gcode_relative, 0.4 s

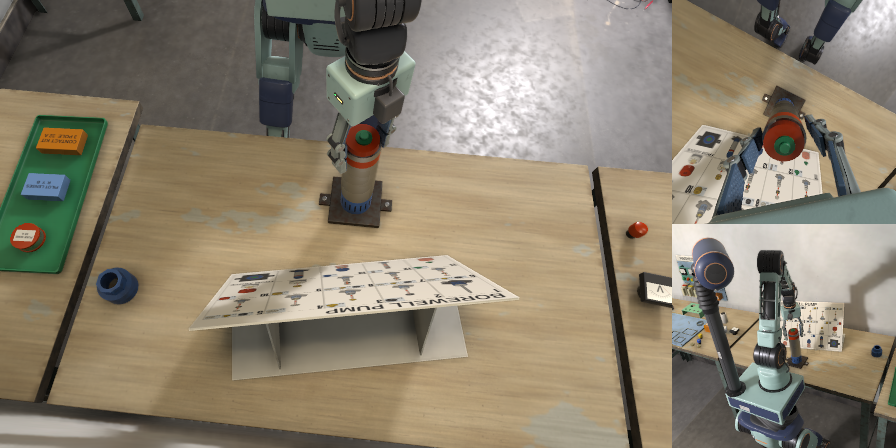R 409 101 197, -1 0 -100, -66 75 0, 72. Base. Camera 799 93 784, -40 -3 -92, -10 99 1

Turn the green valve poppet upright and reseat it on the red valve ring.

G91 G1 X0.5 Y0.2 Z14.3 A0.0 B0.0 C5.0 S72.4
